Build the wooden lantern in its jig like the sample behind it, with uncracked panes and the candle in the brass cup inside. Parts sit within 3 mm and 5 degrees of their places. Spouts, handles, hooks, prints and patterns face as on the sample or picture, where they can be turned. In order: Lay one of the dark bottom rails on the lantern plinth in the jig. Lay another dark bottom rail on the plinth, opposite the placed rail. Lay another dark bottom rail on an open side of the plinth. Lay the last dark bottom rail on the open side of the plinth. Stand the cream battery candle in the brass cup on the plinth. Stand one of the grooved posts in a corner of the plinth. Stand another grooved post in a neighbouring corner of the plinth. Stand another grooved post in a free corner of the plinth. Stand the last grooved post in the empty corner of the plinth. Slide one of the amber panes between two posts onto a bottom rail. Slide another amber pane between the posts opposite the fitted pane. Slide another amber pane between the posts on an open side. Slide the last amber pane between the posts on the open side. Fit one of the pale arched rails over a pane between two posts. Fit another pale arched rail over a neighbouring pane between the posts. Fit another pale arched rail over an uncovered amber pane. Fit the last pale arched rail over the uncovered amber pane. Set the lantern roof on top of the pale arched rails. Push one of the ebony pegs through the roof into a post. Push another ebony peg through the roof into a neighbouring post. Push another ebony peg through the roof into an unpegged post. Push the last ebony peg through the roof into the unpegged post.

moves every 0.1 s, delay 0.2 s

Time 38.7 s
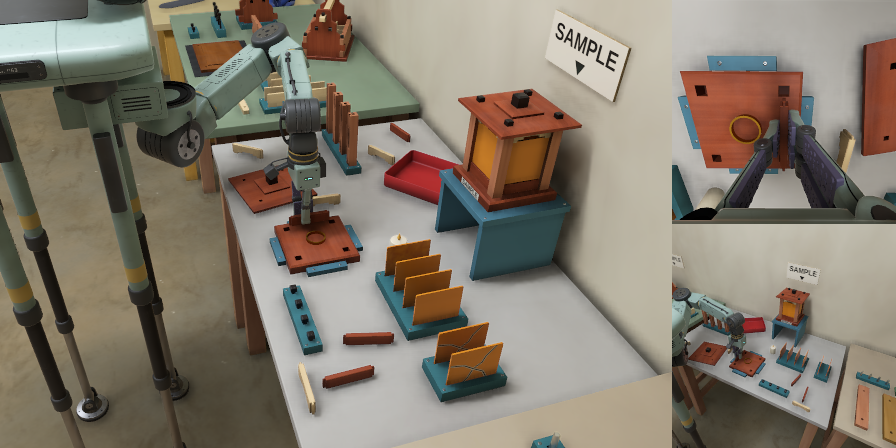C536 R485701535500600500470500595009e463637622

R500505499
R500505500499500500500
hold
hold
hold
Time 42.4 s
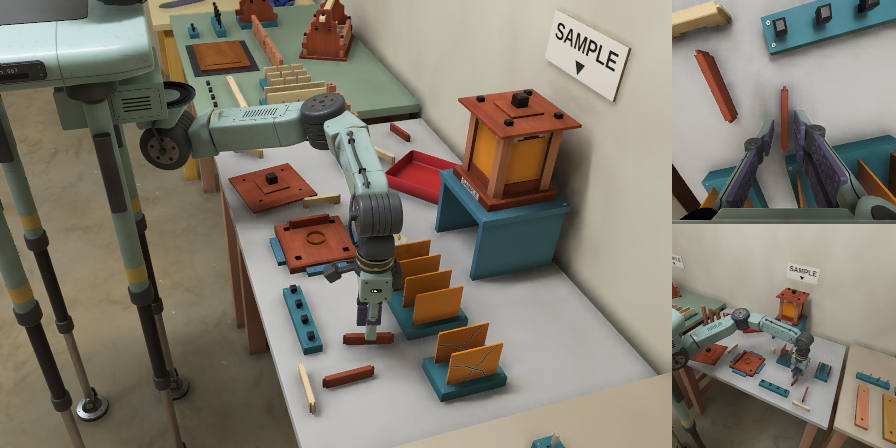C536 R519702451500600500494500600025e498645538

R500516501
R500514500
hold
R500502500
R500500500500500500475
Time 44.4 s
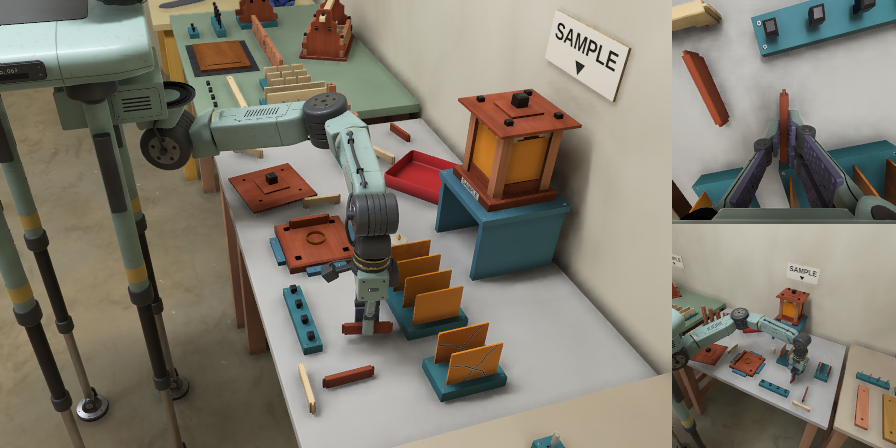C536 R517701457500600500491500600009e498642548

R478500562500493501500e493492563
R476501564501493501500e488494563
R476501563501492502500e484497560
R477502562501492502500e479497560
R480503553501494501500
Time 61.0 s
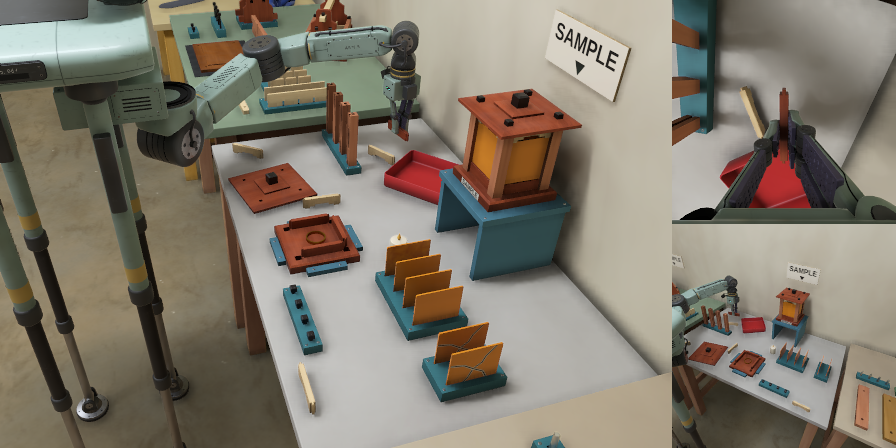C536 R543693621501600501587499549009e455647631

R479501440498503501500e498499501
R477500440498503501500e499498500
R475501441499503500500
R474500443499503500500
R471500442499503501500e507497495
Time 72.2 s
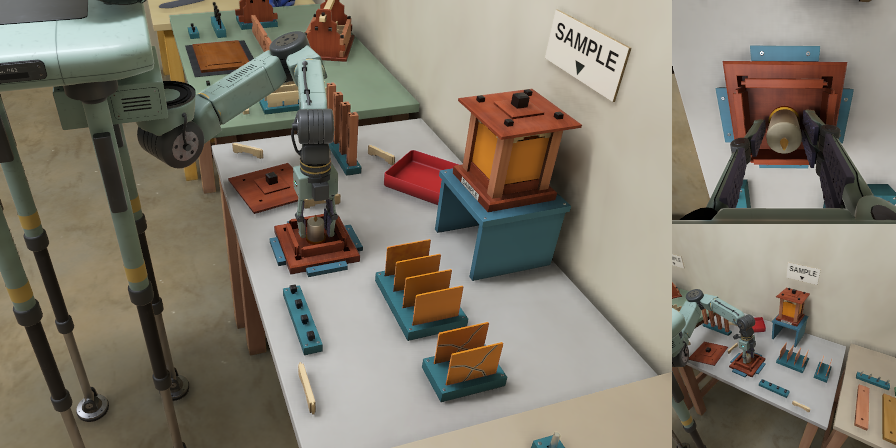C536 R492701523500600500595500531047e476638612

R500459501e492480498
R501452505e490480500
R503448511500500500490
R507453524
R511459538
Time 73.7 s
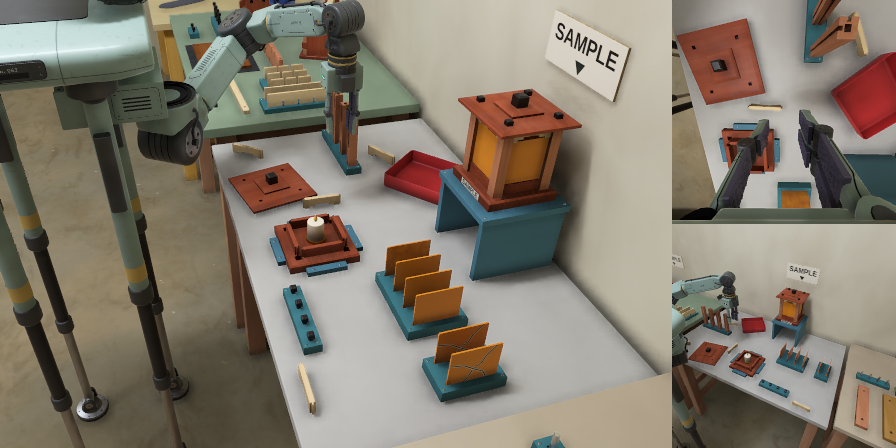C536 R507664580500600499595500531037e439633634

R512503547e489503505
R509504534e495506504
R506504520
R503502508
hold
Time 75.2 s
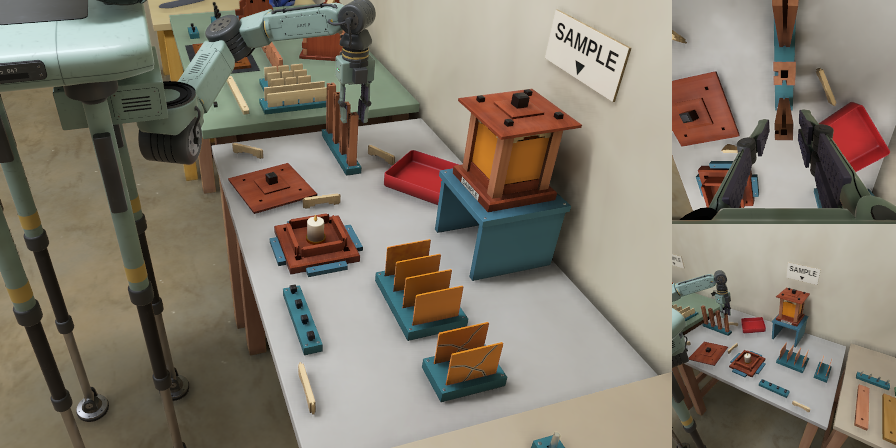C536 R513675605500600500595500531037e433639638

hold
hold
R500500499500501500476
hold
R500500500500500500500
hold
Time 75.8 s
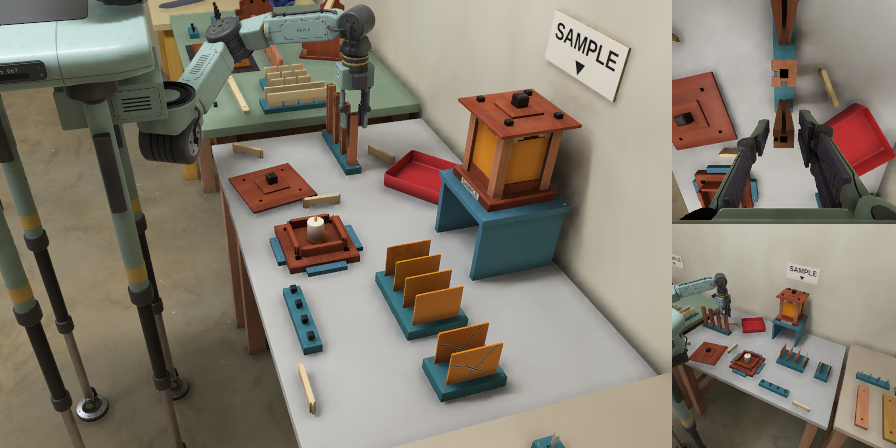C536 R513677605500600500595500530033e433640638

hold
hold
hold
hold
R500500500500500500490
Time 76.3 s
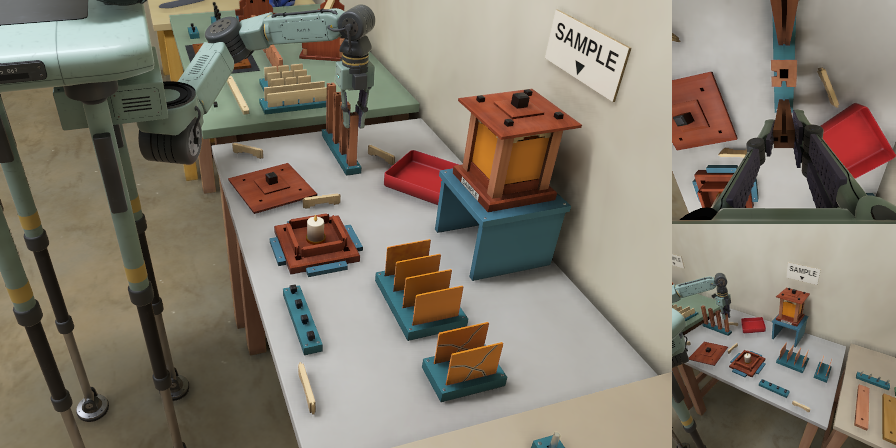C536 R513677605500600500595500530021e432640638

hold
hold
hold
hold
R500491500
R500481500
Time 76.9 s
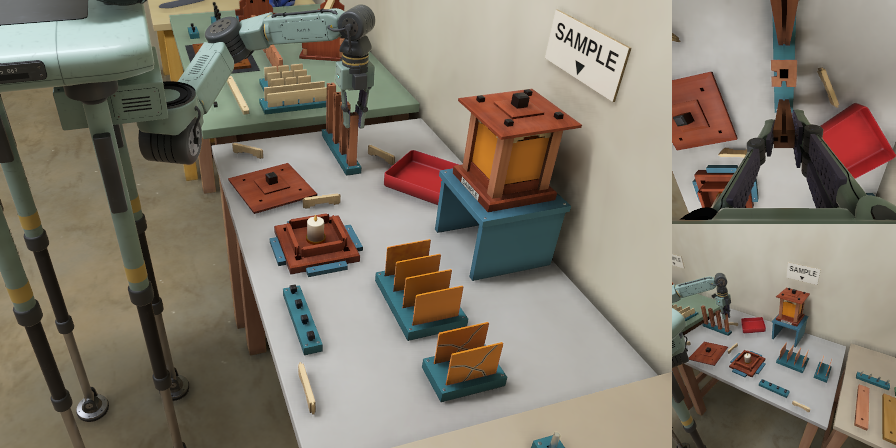C536 R513677605500600500595500530021e432640638

R500471498
R499466493e504480492
R499473479e506480491
R498486464e511486491
R498495449e517488489
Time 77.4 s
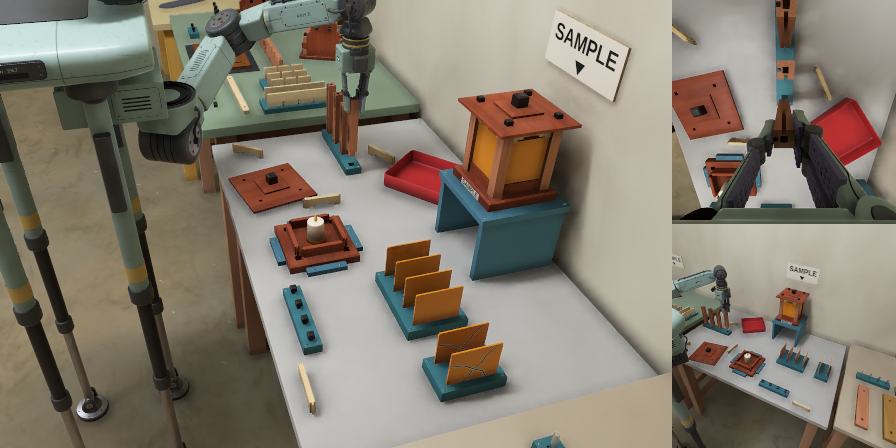C536 R513663601500600500595500530021e435632635

R498499440e521488487
R497500435e525487483
R497500434e526486481
R497500434
R497500434e539498476
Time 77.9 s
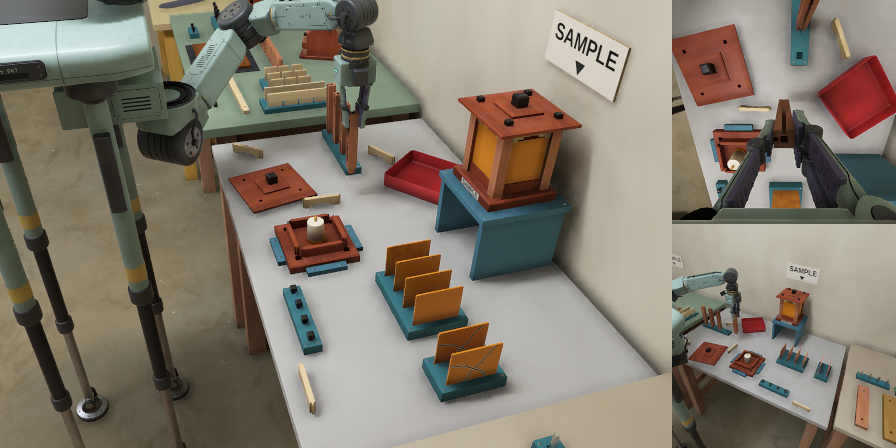C536 R512662569500600501595500530021e447624627

R497501433e541500472
R497501435e542502468
R497500433e543503463
R497502436e536498460
R498504445e529499463
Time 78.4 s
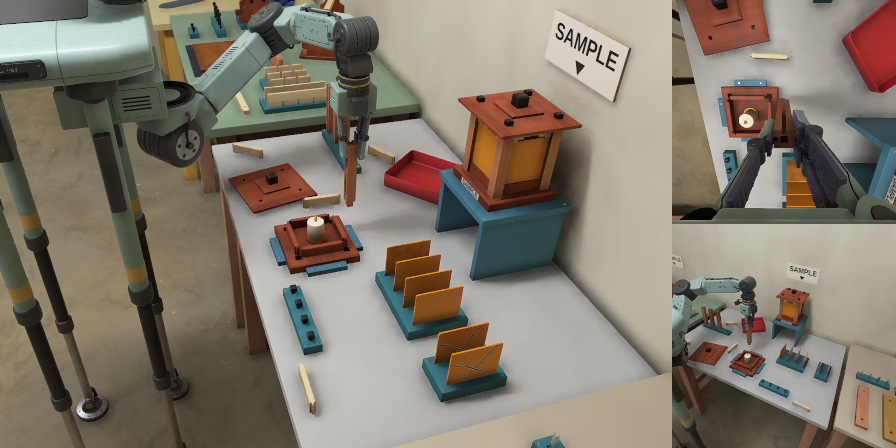C536 R511662534500600501595500530021e469623610

R498503457e527509470
R499503474e519511481
R500502489
R500501497
hold
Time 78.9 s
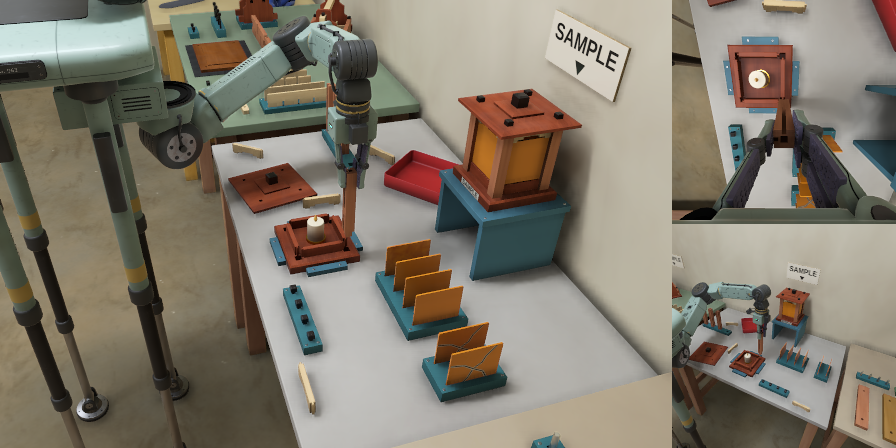C536 R510664514500600500595500530021e481625596

hold
hold
R500504501
R501507501
R501509501
R500508501
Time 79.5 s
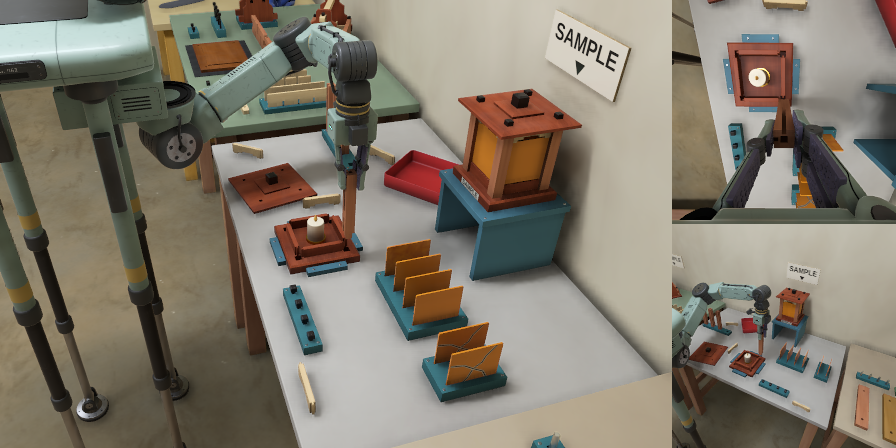C536 R510665514500600500595500530021e481626597

R498506501
R497505501
R498506501
R500507501
R500507500
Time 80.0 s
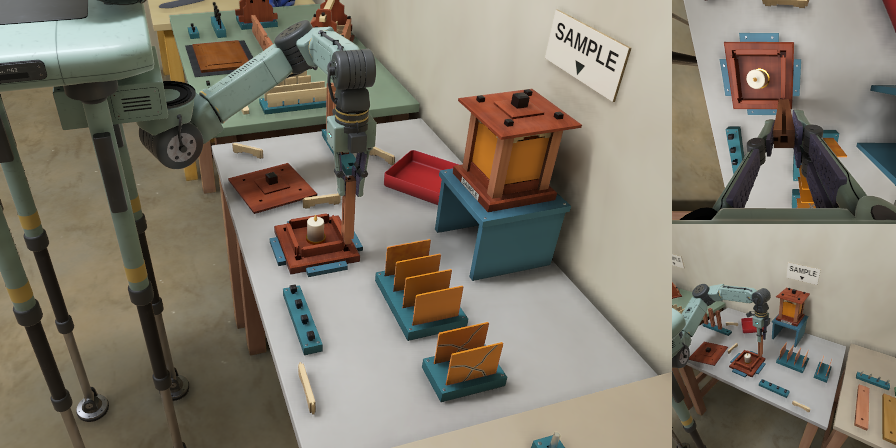C536 R509669514500600500595500530021e481628598

R500506500
R500504500
hold
hold
hold
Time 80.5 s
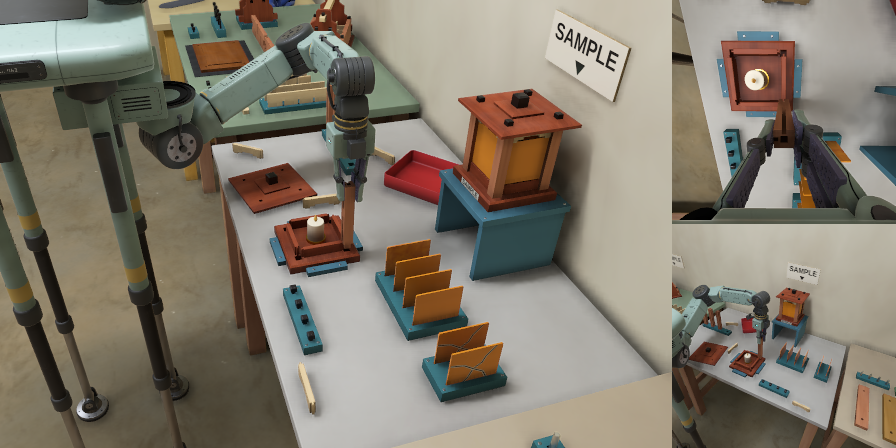C536 R509672515500600500595500530021e481630598

R499500499
R499501498
R499504498
R500508499
R500513500e500503503
R500517500
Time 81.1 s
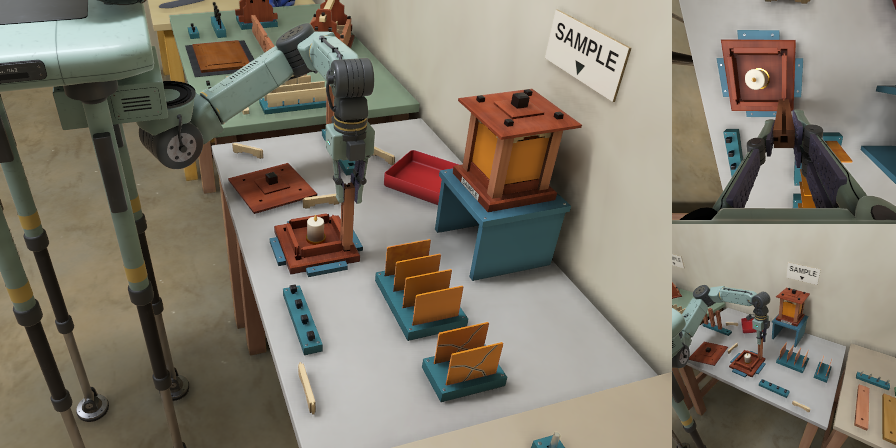C536 R509673514500600500595500530021e482630598

R500521500
R500523501
R501521501
R501516501
R501511501
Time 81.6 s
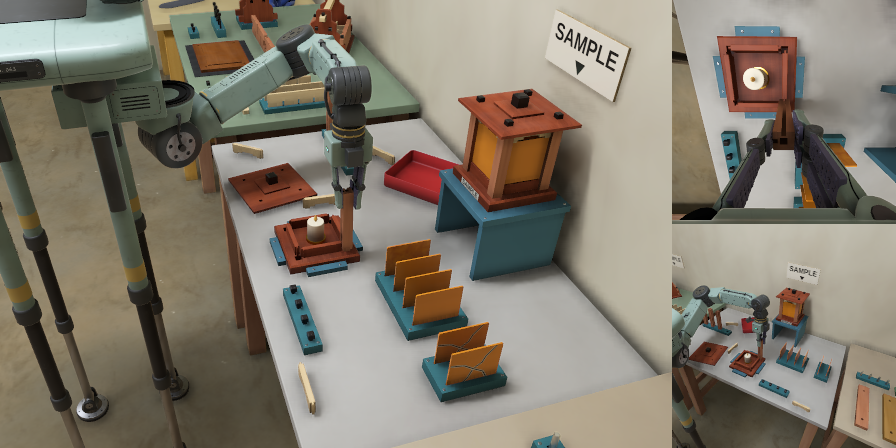C536 R509677514501600500595499530021e482631599

R501509501
hold
hold
R501505500
R500502500500500500510
R500501501500500500507
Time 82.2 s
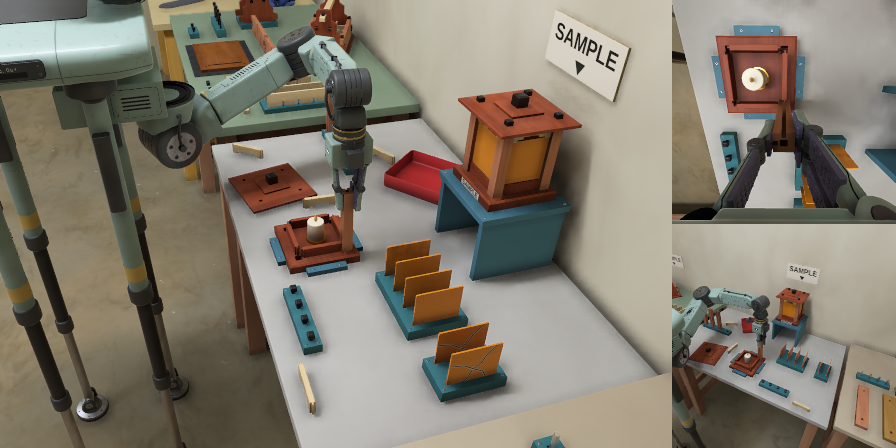C536 R509677514501600500595500530021e482632599

hold
hold
R500499499
R500494499
R500488500
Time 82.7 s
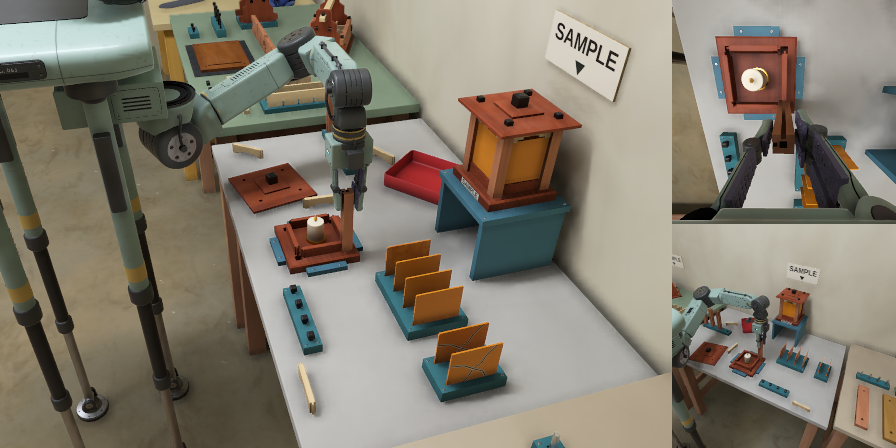C536 R509677514501600500595500530028e482632599

R501483501501500501500e497490496
R501481501e497488495
R500483500
R500488500
R500494500
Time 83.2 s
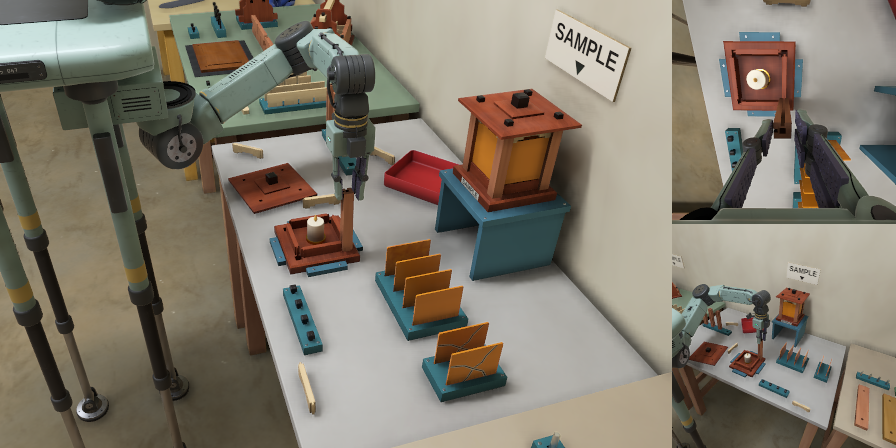C536 R509668514500600500595500530028e481627597

hold
hold
R500501500500500500472
hold
hold
hold
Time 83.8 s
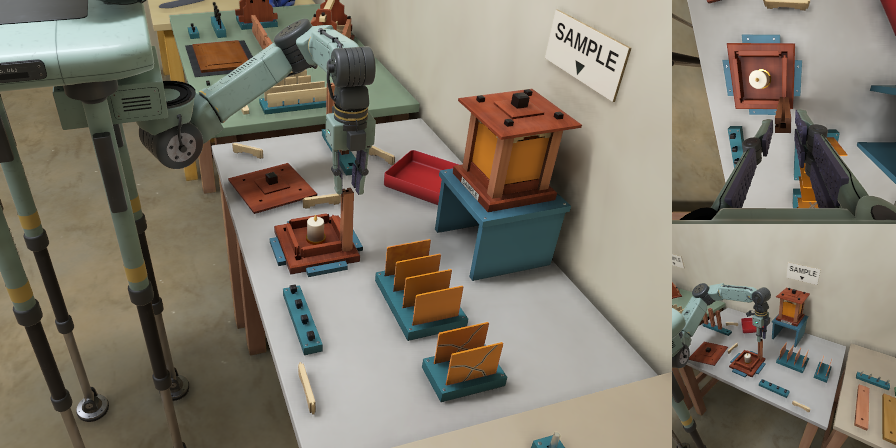C536 R509667514500600500595500530027e481627597

hold
hold
hold
R500504500
R500508500
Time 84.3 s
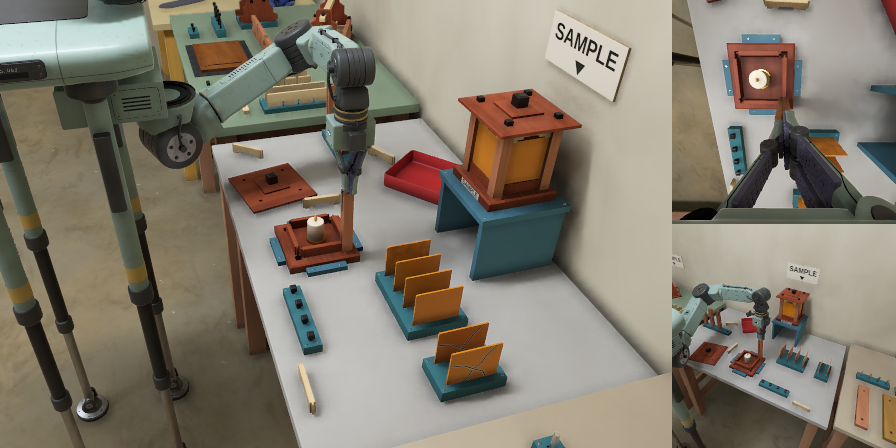C536 R509667514500600500595500530000e481627597

R500511500
R500516500
R501519500
R501522501
R501520501
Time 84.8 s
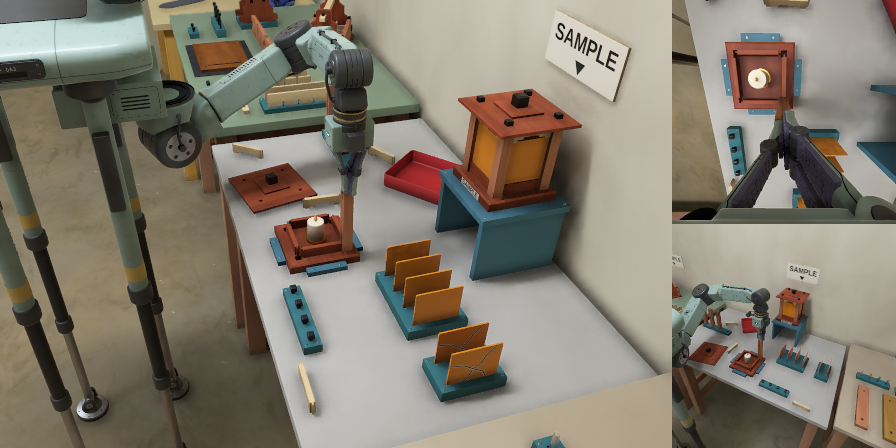C536 R509668514501600500595499530000e481628597

R501517501
R501514501
R501511501
R501508500
R501506500
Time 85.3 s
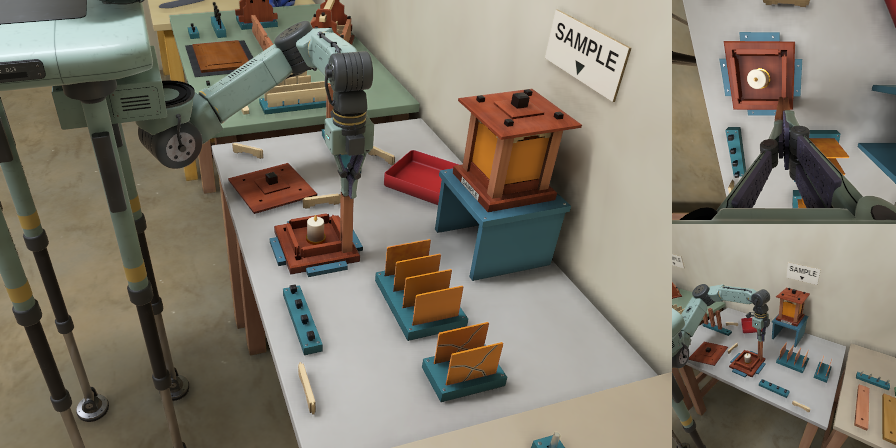C536 R509669514501600500595499530000e481628598

Re499499501
hold
hold
R500501501
R500497502500500501537
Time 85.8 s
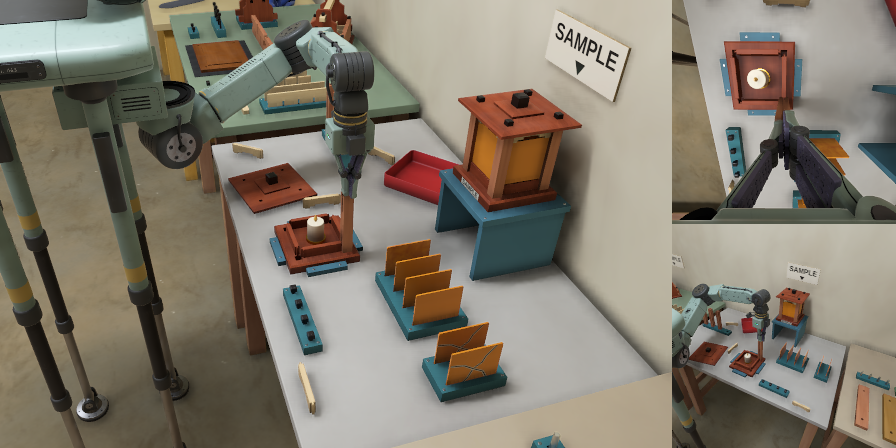C536 R509669514500600500595500530000e481627597

R500491508
R500486516
R500490532
R501496547e478507535
R501499558e471510541
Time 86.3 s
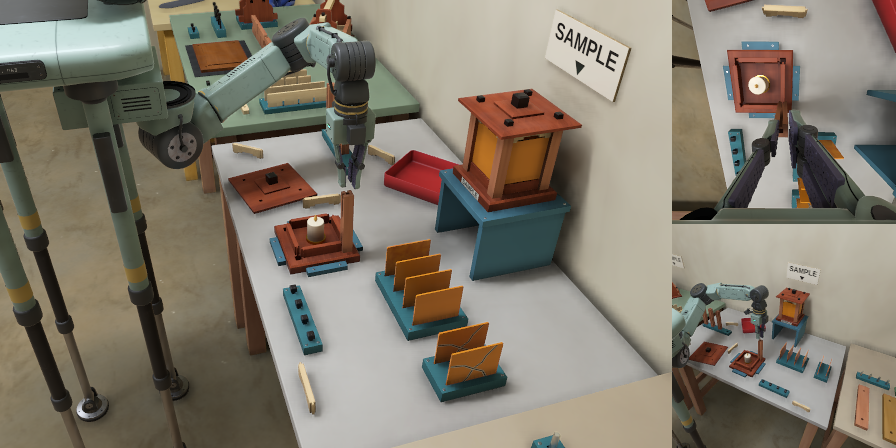C536 R509665521499600500595500530021e478628603

R500500561e469513541
R500500562e464509538
R500500563e457500535
R500500564e457502531
R500500563e455497525
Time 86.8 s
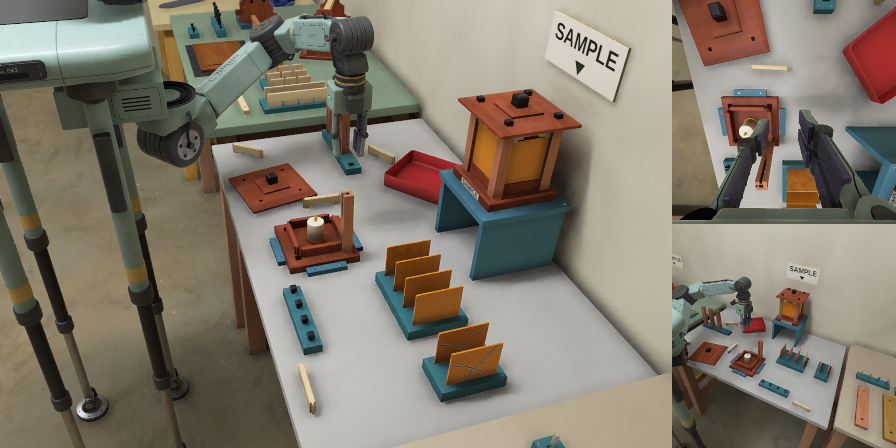C536 R509664554500600500595501530037e458632624

R501501562e458499521
R500500563e463503518
R500500563e462498514
R501501562501500499500e467499510
R501501562e473504509
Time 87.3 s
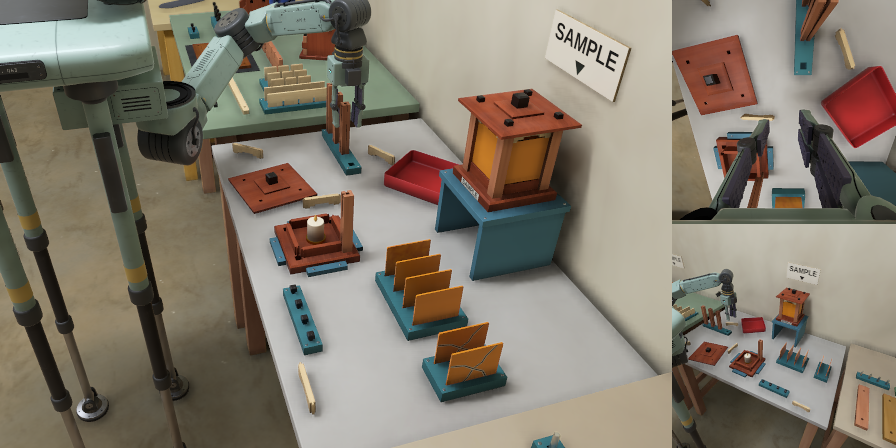C536 R508664589499600499595501530037e436632635

R501502560e475497505
R500503552e479493502
R500504539e487499502
R501504523
R501502510
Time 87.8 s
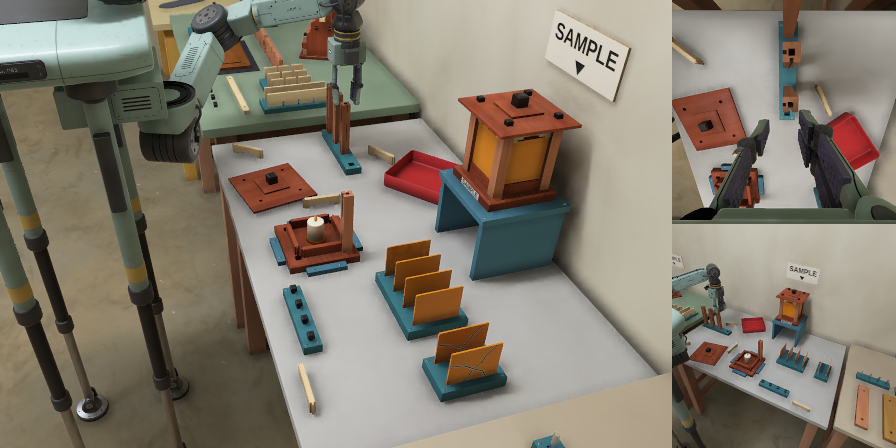C536 R508666618500600500595500530037e424632638

R500500502
R500500500500499500500
hold
R500501500500500500500
R500501500
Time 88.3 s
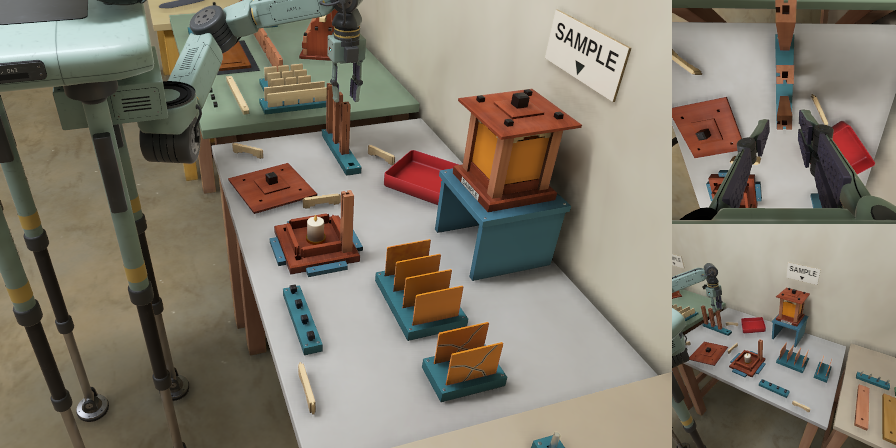C536 R508666621500600500595500531037e424633638

R501506500
R501512499500501500500
R501518499
R500520500
R500518500
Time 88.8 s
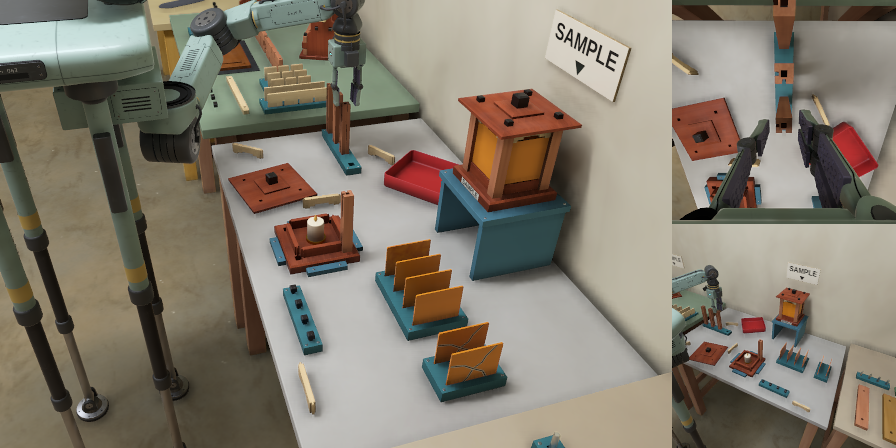C536 R508671620500600500595500530037e424636639

R500513500e497504502
R500507500
hold
hold
R500500500500500500476
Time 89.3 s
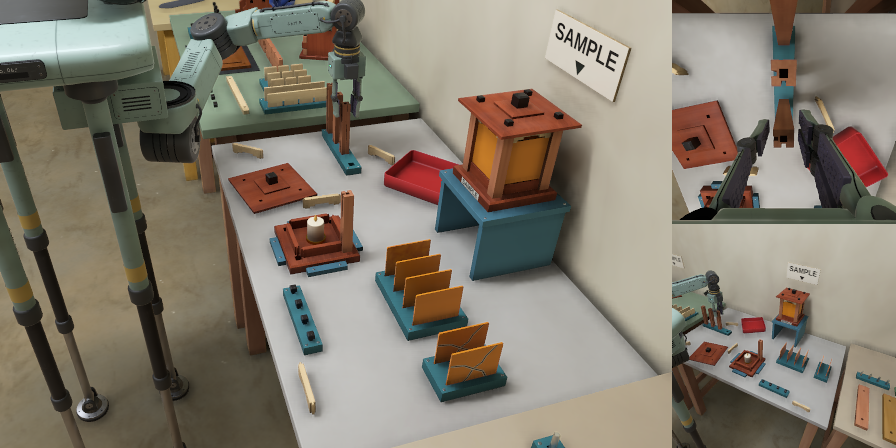C536 R509677620500600500595500530037e423638640

hold
hold
hold
hold
hold
hold
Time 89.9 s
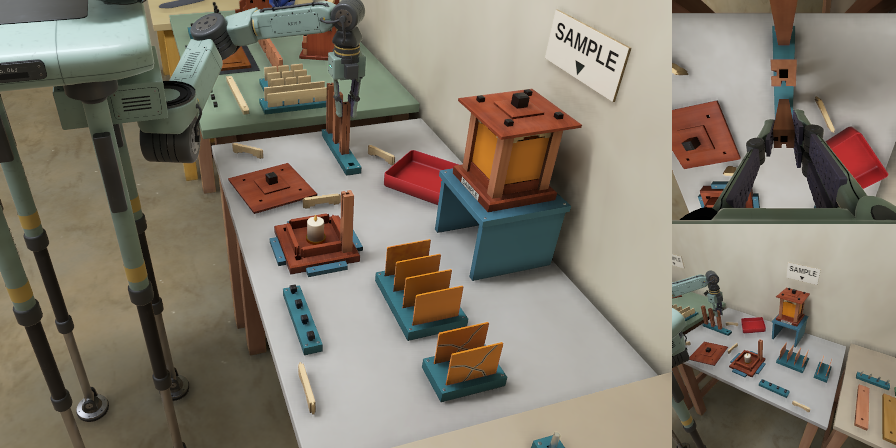C536 R508677620500600500595500530021e423638640

hold
R500500500500500500490
hold
hold
hold
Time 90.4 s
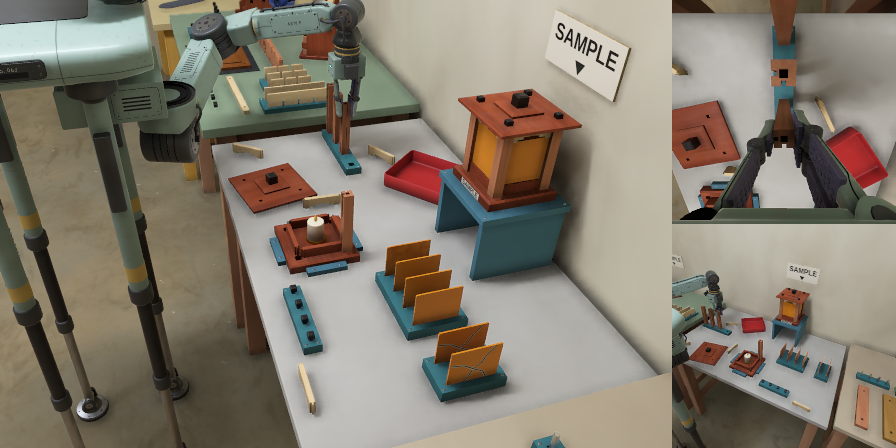C536 R508677620500600500595500530021e423638640

hold
R500493500
R500484500
R500473499
R499467496e504482493
R499472485e504482492
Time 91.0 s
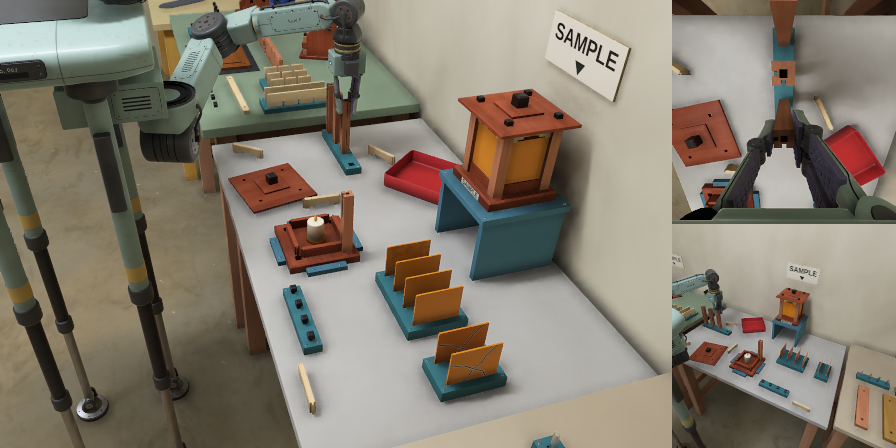C536 R508672620500600500595500530020e424636639

R497482473e504487494
R496493459e506490495
R495498448e509490494
R495500442e511490493
R494500439e516488490
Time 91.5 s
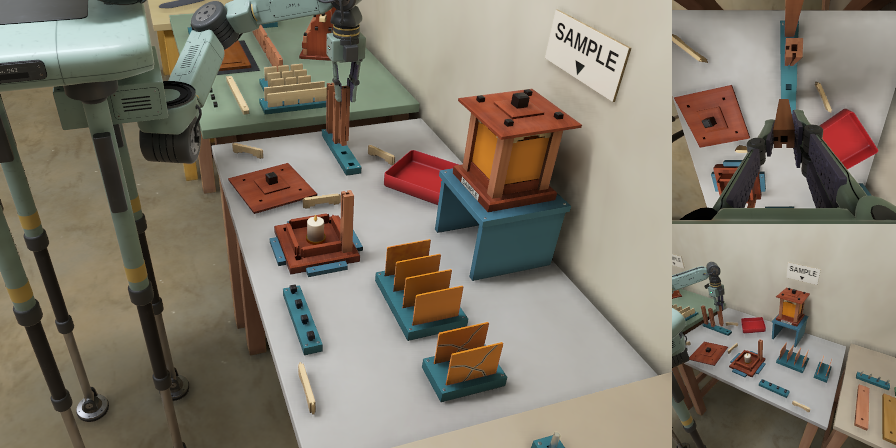C536 R507662606500600501595499530020e427628635

R494500438e519486488
R494500438e523488487
R494500438e533499488
R494501439e538503486
R494502440e542505483
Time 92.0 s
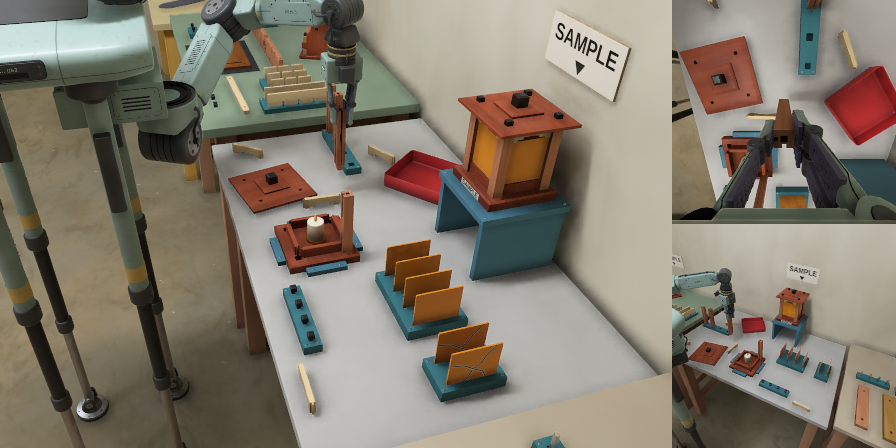C536 R504662574500600501595499530020e439622629

R494502442e538499479
R496503451e532499480
R497504464499499500500e529507485
R498503480e519509492
R500502492e508505497
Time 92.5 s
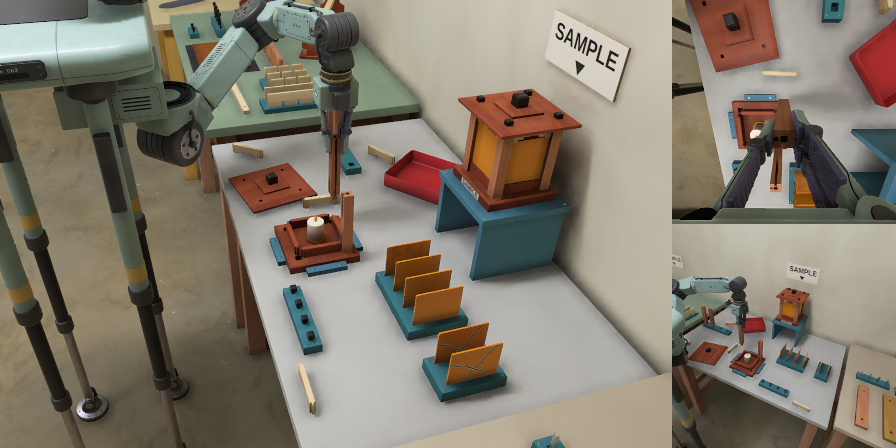C536 R502663544500600501595500530020e458623619

R500500498
hold
R500500500
hold
R500501500
R500504500500501500500
R500508501
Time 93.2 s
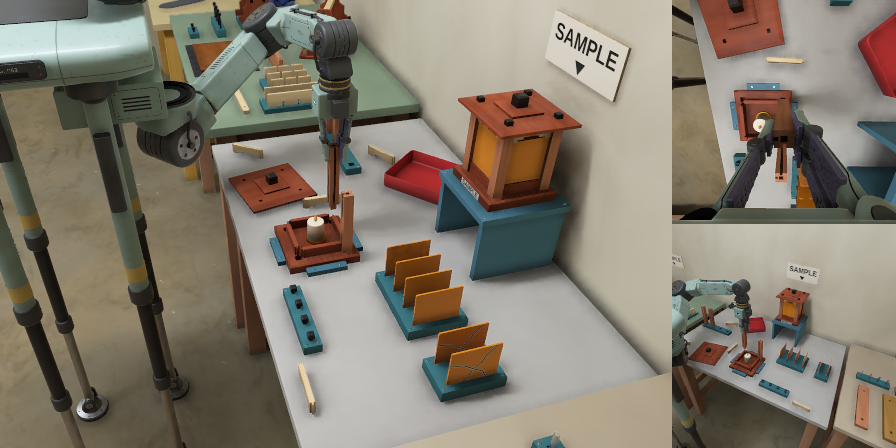C536 R501664541500600500595500531020e461625618

R500509501
R500508499
R500506497
R500504497
R500505498
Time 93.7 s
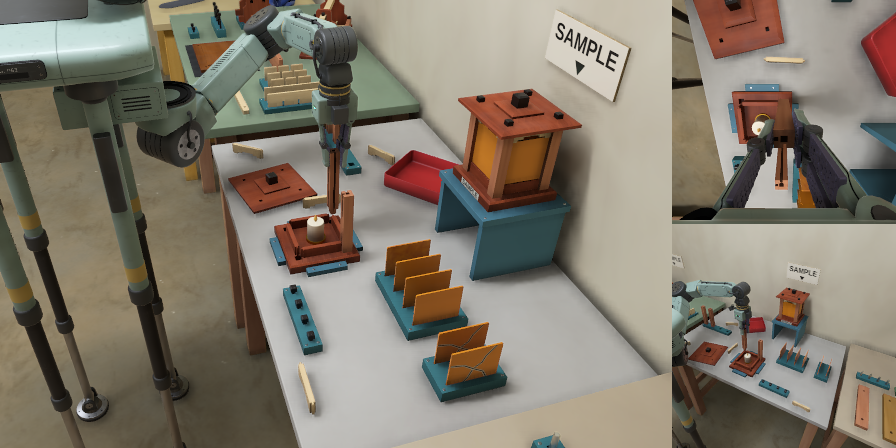C536 R501668540500600500595500530020e461627619

R499507499
R500508500
R500507500
hold
hold
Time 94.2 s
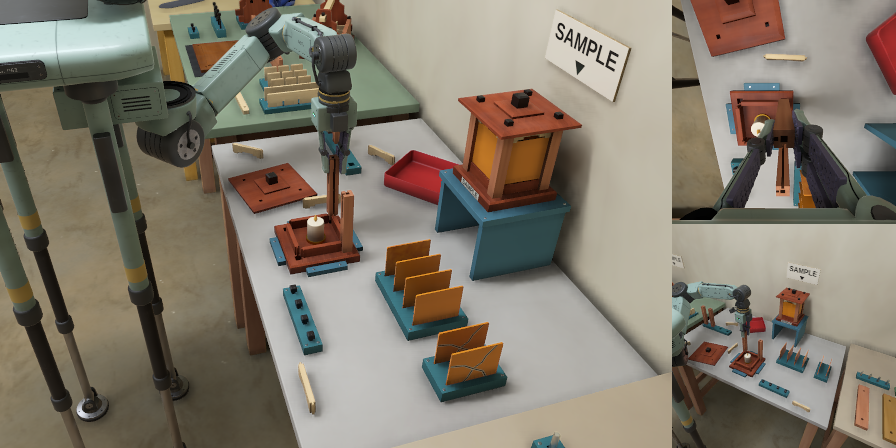C536 R501671540500600500595500530020e462628619

hold
R500504500
R500509500
R499513500e499503502
R500517500e499504503
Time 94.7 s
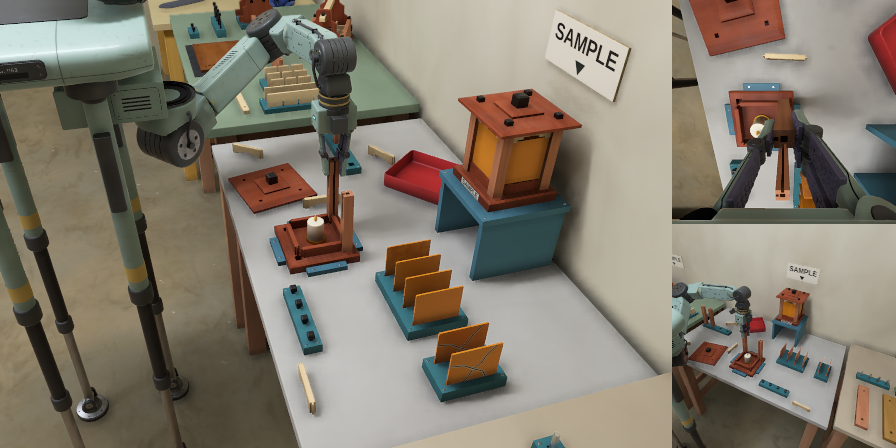C536 R501673540500600500595500530020e462629620

R500521500
R500523500
R500519500
hold
R500510501
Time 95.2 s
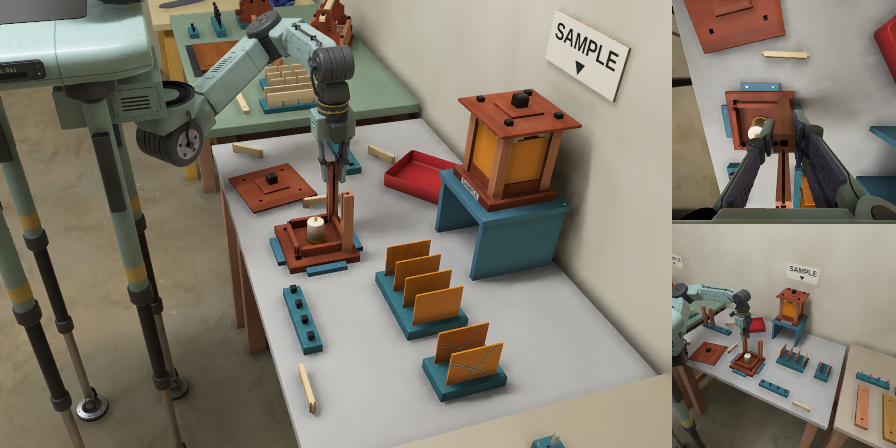C536 R501677539501600500595499530021e462630620

R500508501
R500507501
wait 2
R500504501
R500502501501500501510
R500501500501500501507
hold
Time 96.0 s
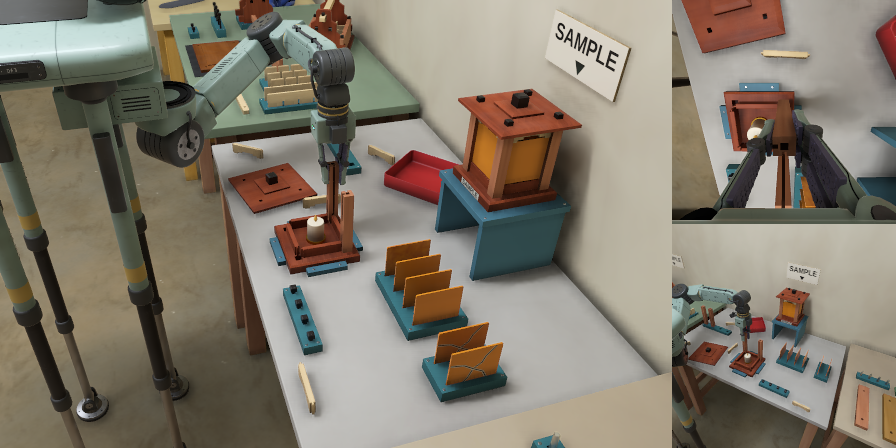C536 R501677539501600500595499530021e462630620

hold
R500499501
R500493501
R500487500
R500481500
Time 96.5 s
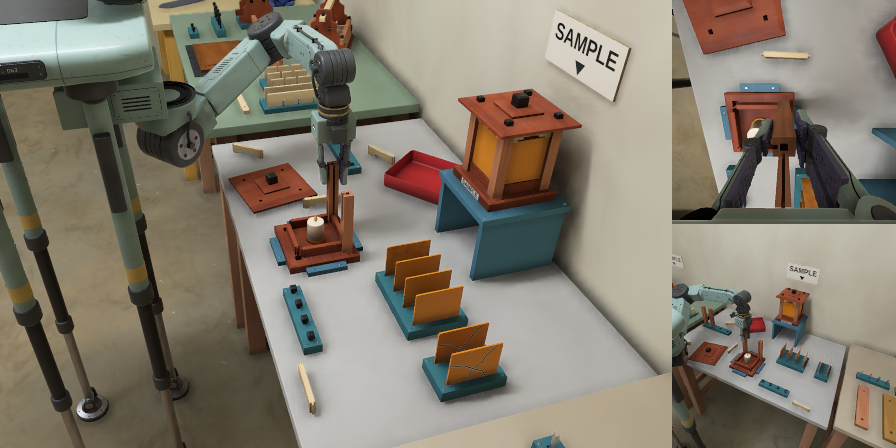C536 R501676540500600500595500530028e462630620

R500478500e497489496
R500481500500500501500e498489495
R500486500
R501493500
R500498500
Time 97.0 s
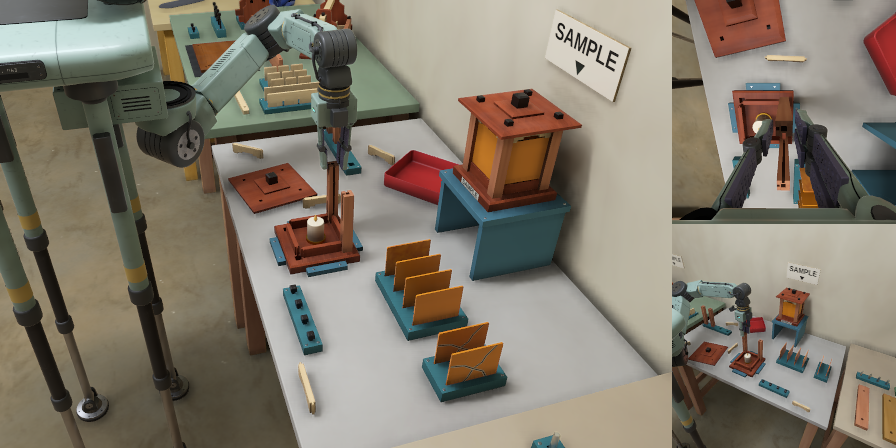C536 R501666540499600500595500530028e462625618

hold
R500500500500500500472
hold
hold
hold
hold
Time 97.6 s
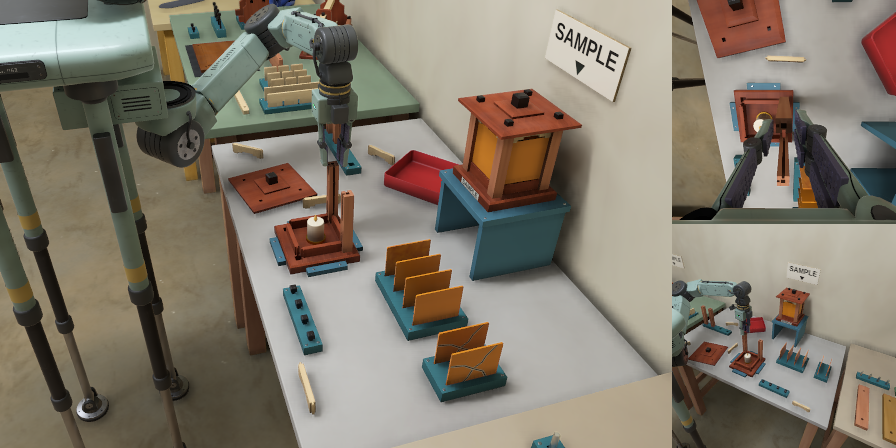C536 R501666540499600500595501530021e462625618

hold
hold
hold
R500501500
R500504500
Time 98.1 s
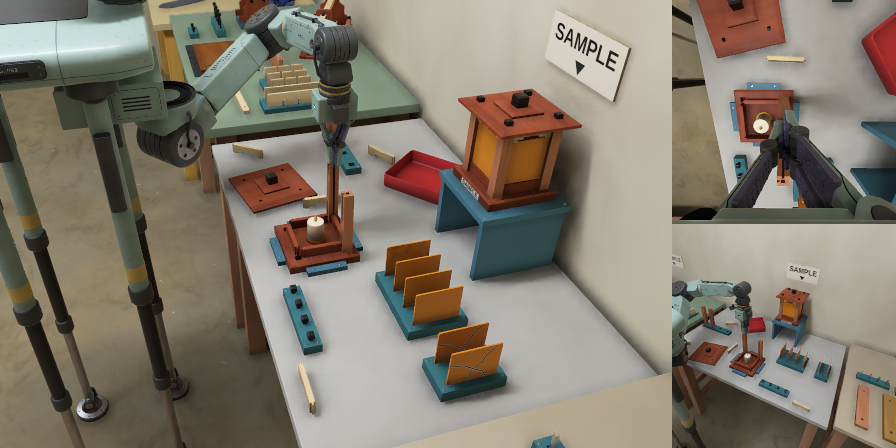C536 R501666540499600500595501530000e462625618

R500509500
R500512500
R500517500
R501522501
R501525501
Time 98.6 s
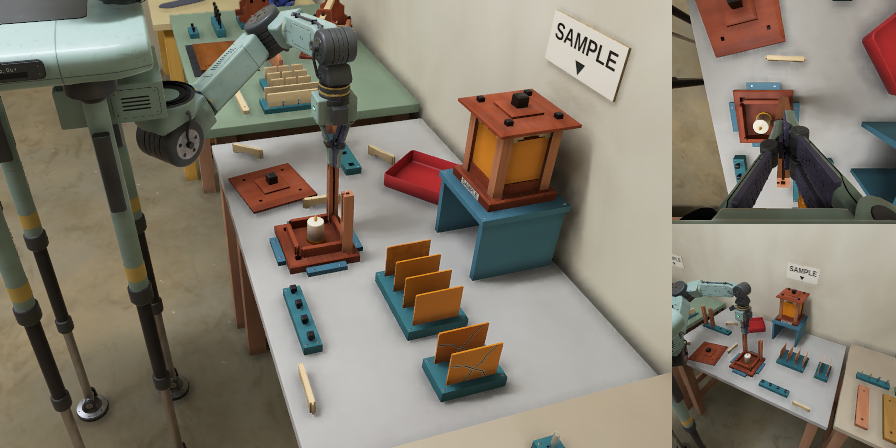C536 R501667539500600500595500530000e462626618

hold
hold
R501514501
R501511501
R501508500e499500501
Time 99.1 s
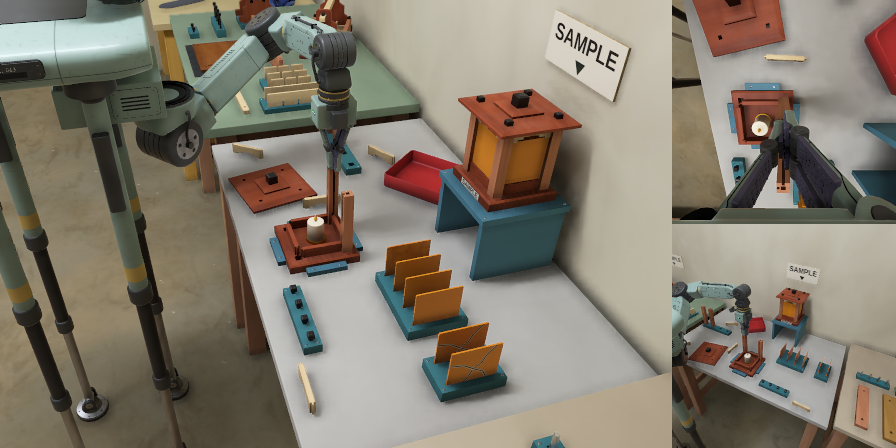C536 R501669540500600500595500530000e462627619

R500506500
R500505500
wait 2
R500501500
R500496502500500500531
R500490509
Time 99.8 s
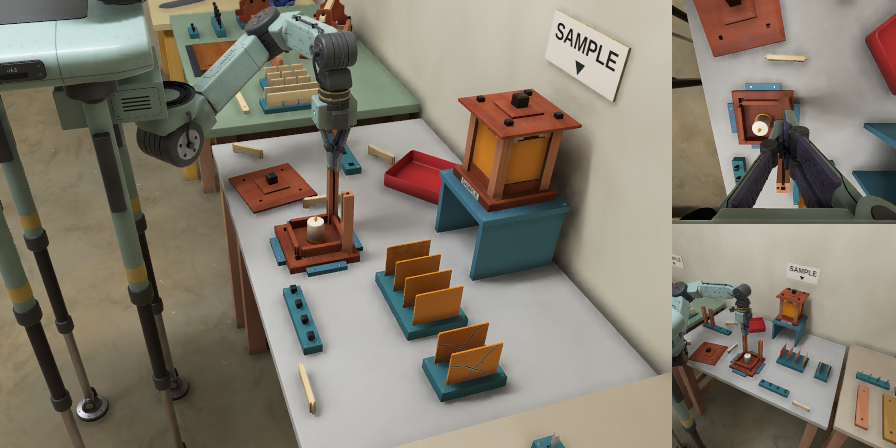C536 R501669540500600500595500530000e462627618

R500486519
R500490535e479505518
R500497550e471512525
R499500559e466518528
R499501563e458511526
